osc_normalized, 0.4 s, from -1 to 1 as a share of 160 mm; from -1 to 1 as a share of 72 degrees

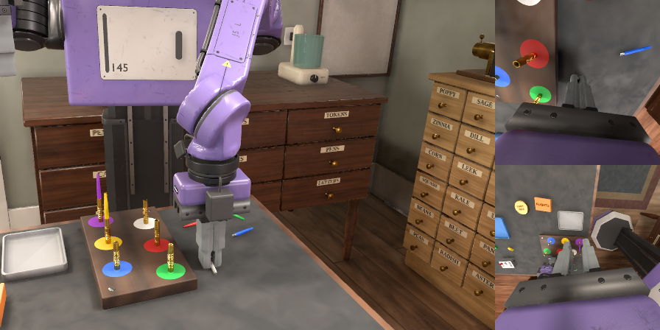R 504 -197 1065, 0 0 -100, -91 -42 0, 21. L 583 63 814, 0 0 -100, -13 99 0, 4. Camera 1166 -35 1179, -91 23 -36, 22 97 5

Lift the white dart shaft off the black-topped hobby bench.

[0.000, 0.000, 0.000, 0.000, 0.000, 0.000, 0.55, 0.001, -0.001, 0.187, 0.000, 0.000, 0.000, 1.00]
